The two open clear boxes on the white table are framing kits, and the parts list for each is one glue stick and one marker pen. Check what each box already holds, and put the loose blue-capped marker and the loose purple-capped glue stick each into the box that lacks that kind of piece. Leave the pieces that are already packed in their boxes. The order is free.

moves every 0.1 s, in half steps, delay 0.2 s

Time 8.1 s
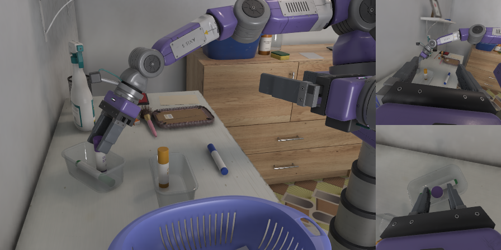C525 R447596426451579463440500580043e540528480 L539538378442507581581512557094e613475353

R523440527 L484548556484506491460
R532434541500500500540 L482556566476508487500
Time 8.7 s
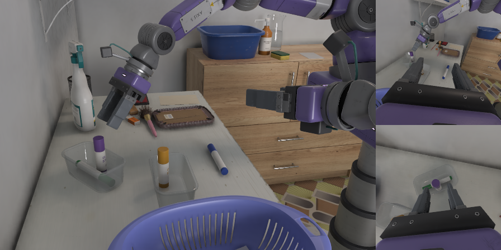C525 R455580436450578463440500580043e543502498 L534553394449528581586513549057e605475358

R544468583500500500537e536436564 L485562562469510483500
R544470583e539448567 L484560560469508481500
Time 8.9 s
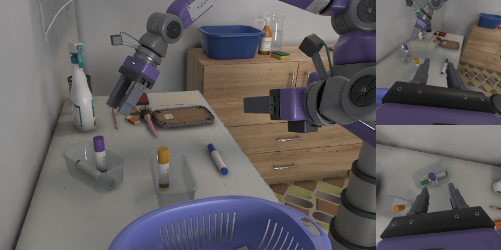C525 R460575444450579463440500580064e546494505 L532559401454540579589513545042e601475361

R543472580e539458567 L483560562469510481500
R538476573 L483558562469510483500
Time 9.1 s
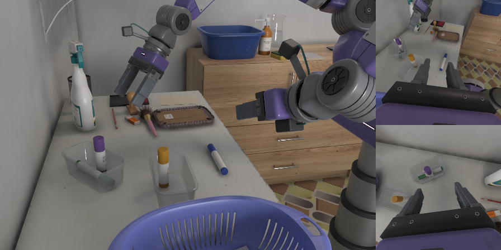C525 R465572453450578463440500580084e550488512 L530566407460552576591512540042e596475365

R529480557 L484558560469510483500
R521488539 L484560558467510483500
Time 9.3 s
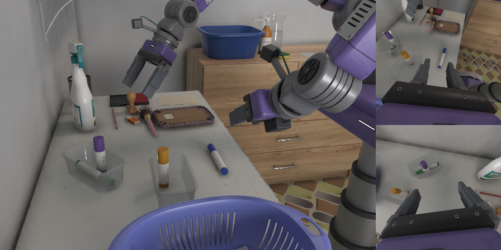C525 R469569461450578463440500580094e554484518 L529573414467562571593510535042e590475370

R511494518 L484558558467510483500
R503498507 L484558560469508483500
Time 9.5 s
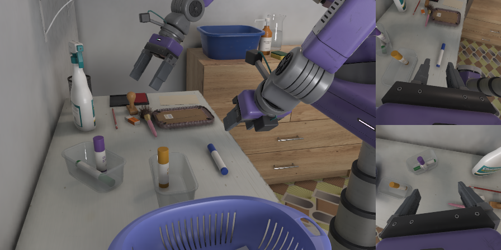C525 R472567467450578463440500580094e557482522 L527579421473572564595508530042e584476378

L484558560471508484500
L484554558475508485500
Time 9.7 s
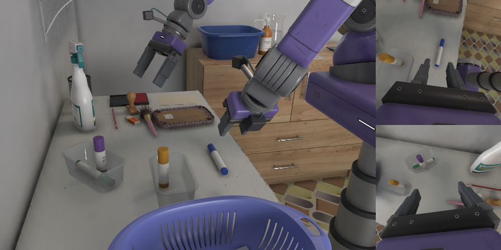C525 R473567468450579463440500580094e558482523 L525585427481581556596505526042e577477388

L486542548484506491500
L491530533493502496500
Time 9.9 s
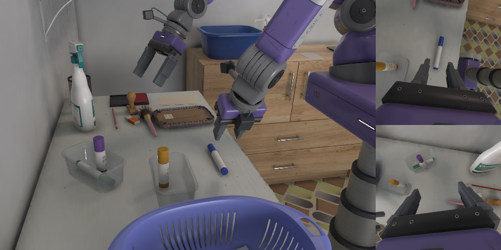C525 R473567469451579463440500580094e558482523 L523593435489588546598501522042e572480400

L495516515496500499500
L496506507
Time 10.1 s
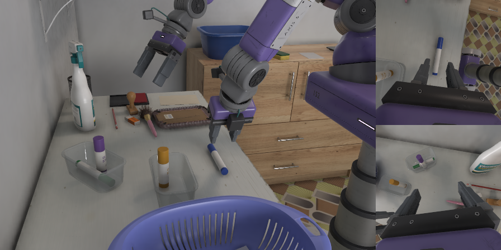C525 R473567469451579463440500580094e558482523 L522596438491590544598500521042e570482405

hold
hold
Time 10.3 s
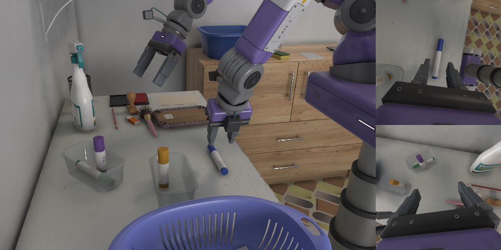C525 R473567468451579463440500580094e558482523 L521597440491590542598500521042e569483407

hold
R500500500
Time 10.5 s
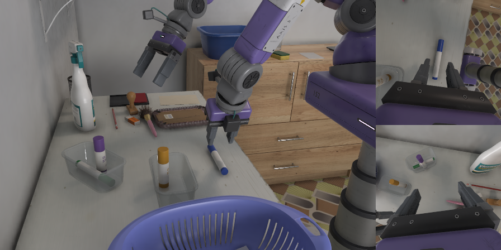C525 R473567469451579463440500580094e558482523 L521597440491590542598500521042e569483407

L502504500
L501520506
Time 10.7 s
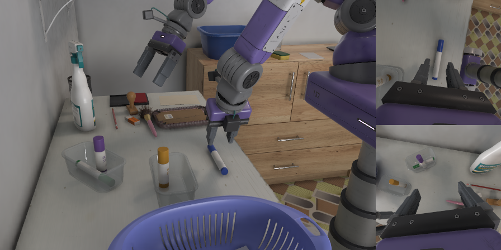C525 R473567468451579463440500580094e558482523 L521597440491590543598500521042e569483407

L500540512
L497554514
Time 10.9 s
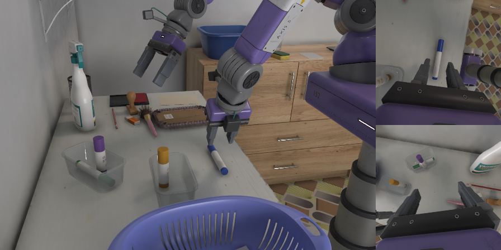C525 R473567469451579463440500580094e558482523 L521598440491590543598500521042e569484407

L495556513
L498546510
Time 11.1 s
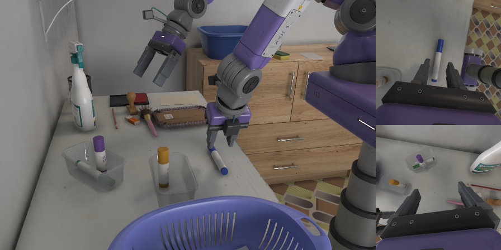C525 R473567469451579463440500580094e558482523 L521603442491590543598500521042e566489407

L499534506502500500460
L500520502502500500460
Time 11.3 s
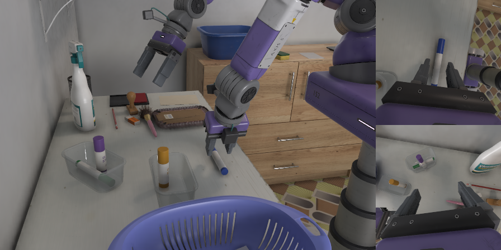C525 R473567469451579463440500580094e558482523 L521609443491590543598500521042e564493407

L500508500500500500460
hold
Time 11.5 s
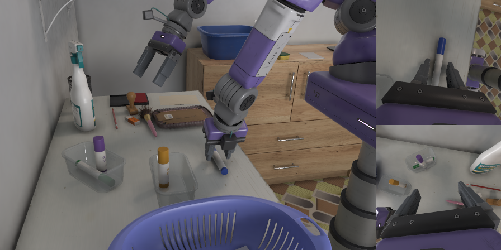C525 R473567469451579463440500580094e558482523 L521612444491590543598500521042e563495406

hold
hold
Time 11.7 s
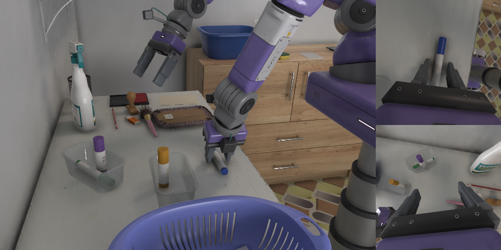C525 R473567469451579463440500580094e558482523 L521612444491590543598500521042e563495407

hold
L500500500500500500468
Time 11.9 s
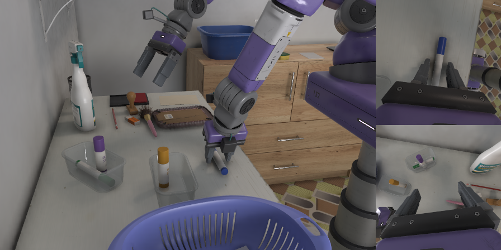C525 R473567469451579463440500580094e558482523 L521612444491590543598500521039e563495407

hold
hold
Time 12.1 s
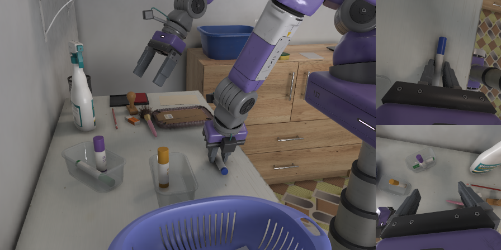C525 R473567469451579463440500580094e558482523 L521612443491590543598500521017e563495407

L500478500
L500452498
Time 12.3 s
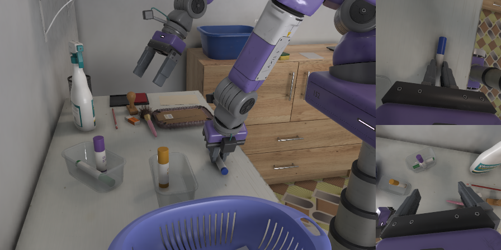C525 R473567469451579463440500580094e558482523 L521612444491590543598500521016e563495407

L495424495
L492410488500502500500
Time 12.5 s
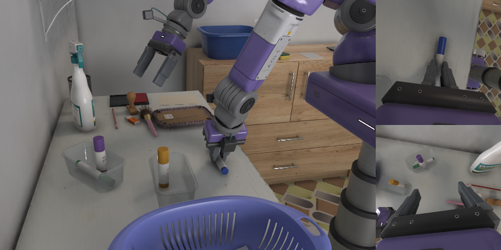C525 R473567469451579463440500580094e558482523 L521609443491590543598500521016e565491407

L481408474
L470416457
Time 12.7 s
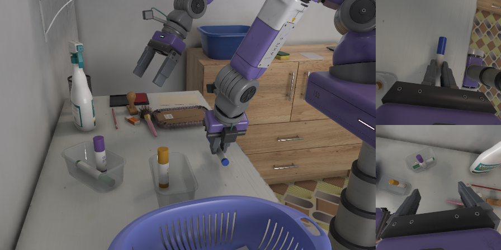C525 R473567469451579463440500580094e558482523 L520600443491590543598500521016e568484408

L457434440
L449454428500502500500
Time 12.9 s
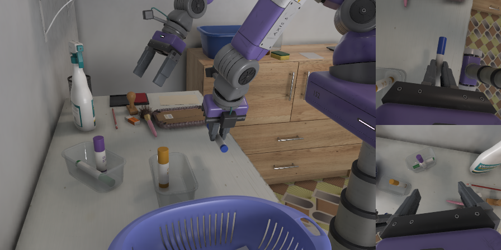C525 R473567469451579463440500580094e558482523 L518591439491590543598500520016e572480408

L443478421
L441494419
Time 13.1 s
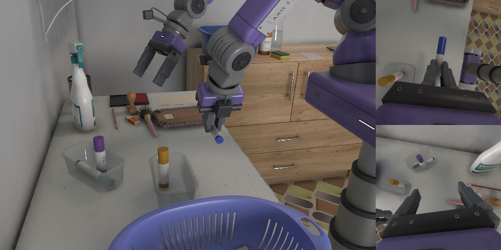C525 R473567469451579463440500580094e558482523 L513584432491590543598500520016e572480405

L441502419500502500500
L446504424
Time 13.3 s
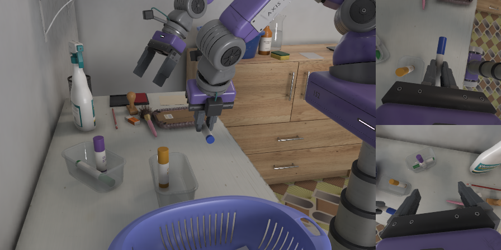C525 R473567469451579463440500580094e558482523 L507582424492590543598500519016e569484402

L459504441
L473504462
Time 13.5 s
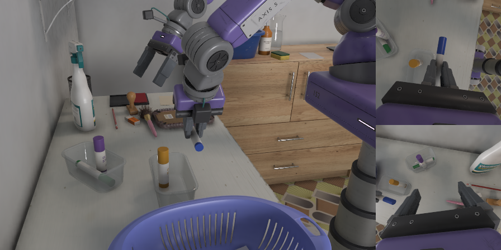C525 R473567469451579463440500580094e558482523 L501582415492590543598500518016e566490399

L486502481
L493500493
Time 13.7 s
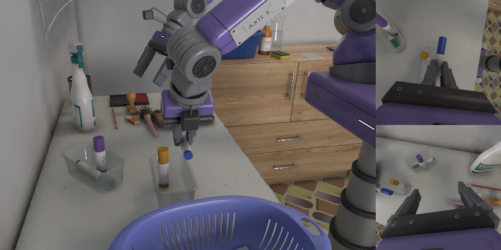C525 R473567468451579463440500580094e558482523 L497583409492590543598500518016e565494397

hold
hold
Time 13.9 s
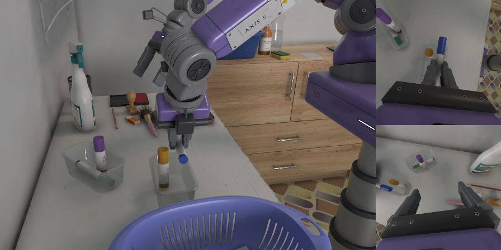C525 R473567469451579463440500580094e558482523 L496583408492590543598500518016e565494396

L500520500
L500542500
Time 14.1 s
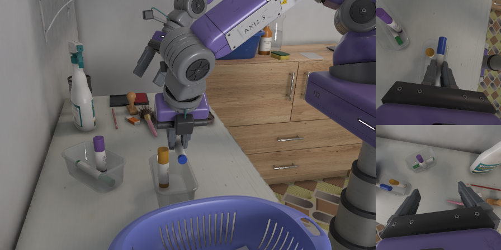C525 R473567469451579463440500580094e558482523 L495583408492590543598500518016e565494396

L498564500
L496572501
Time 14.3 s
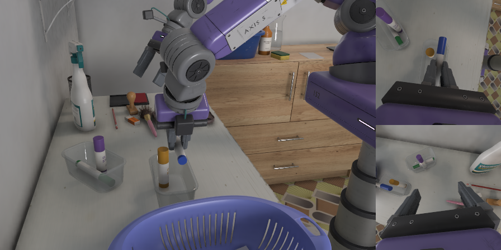C525 R473567469451579463440500580094e558482523 L496586408492590543598500518016e564497396

L496572501
L494566499
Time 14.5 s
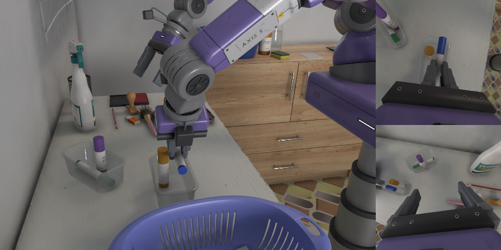C525 R473567469451579463440500580094e558482523 L495593408492590543598500518016e562502396

L496552499
L496538499
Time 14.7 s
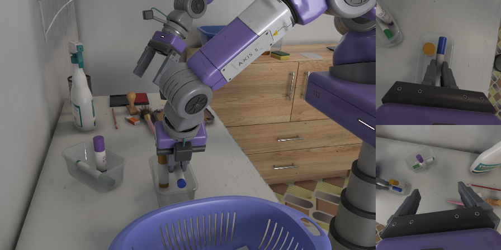C525 R473567469451579463440500580094e558482523 L495602408492590543598500518016e560508395

L496530499
L498526500
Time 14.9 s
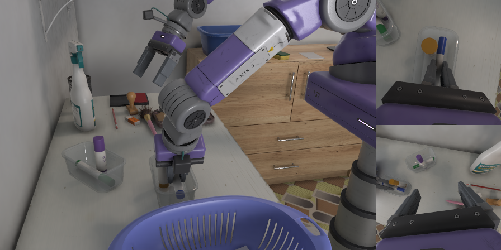C525 R473567469451579463440500580094e558482523 L494606408492590543598500518016e560512395

L500518500
L500510500500500500510
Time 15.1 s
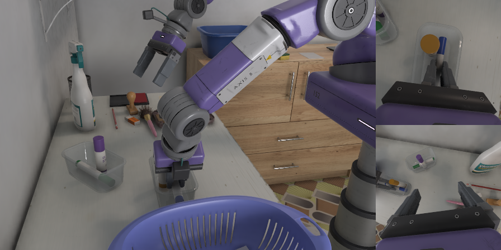C525 R473567469451579463440500580094e558482523 L494609408492590543598500518016e559514395

hold
hold
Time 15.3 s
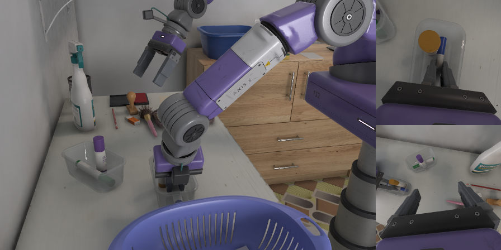C525 R473567469451579463440500580094e558482523 L494610407492590543598500518016e559515395

L500500500
hold
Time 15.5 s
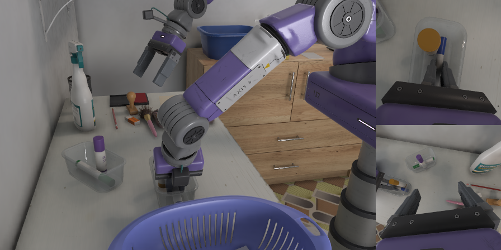C525 R473567469451579463440500580094e558482523 L494611408492590543598500518021e559515395

hold
L500478500
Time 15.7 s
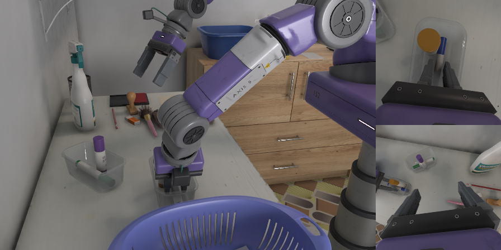C525 R473567469451579463440500580094e558482523 L494611407492590543598500518026e559515395

L502450500
L502422500
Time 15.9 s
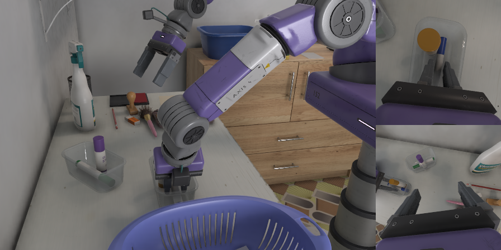C525 R473567469451579463440500580094e558482523 L494611407492590543598500518026e559514395

L506408501
L522402502
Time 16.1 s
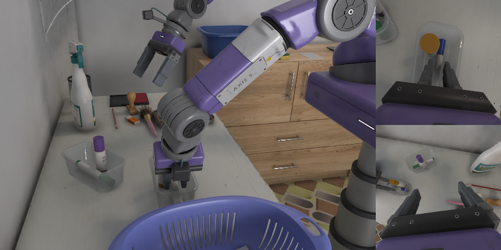C525 R473567469451579463440500580094e558482523 L494602408492590543598500518026e560508395

L540408502500500500540e535404509
L559420502500500500540e544404507
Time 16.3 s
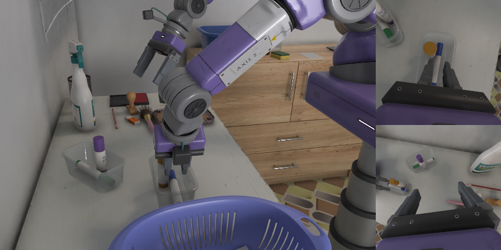C525 R473567469451579463440500580094e558482523 L495594408492590543598500518026e563498395

L567434503500500498540e549414500
L559454502500500498540
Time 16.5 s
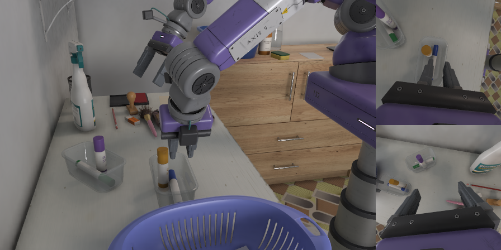C525 R473567469451579463440500580094e557482523 L502582408491590543598501518026e568488396

L542472503500502498540
L522488500500502498540
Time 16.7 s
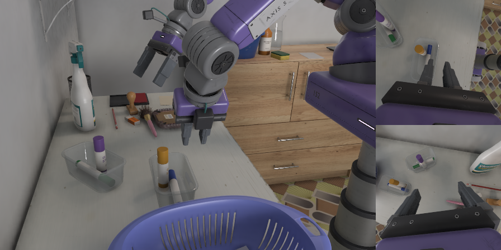C525 R473567469451579463440500580094e558482523 L507577408491590543598500519036e573480396

L506496501500500500536
hold
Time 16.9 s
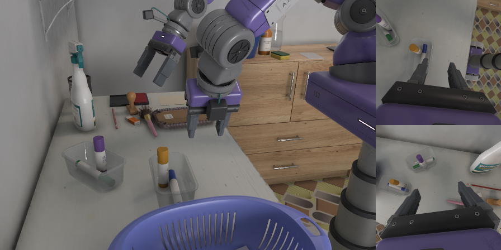C525 R473567469451579463440500580094e558482523 L511575408492590543598500518066e575478395

L500500500
hold
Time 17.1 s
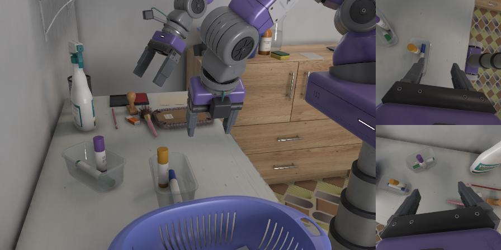C525 R473567469451579463440500580094e558482523 L511575409492590543598500518074e575477395

hold
hold
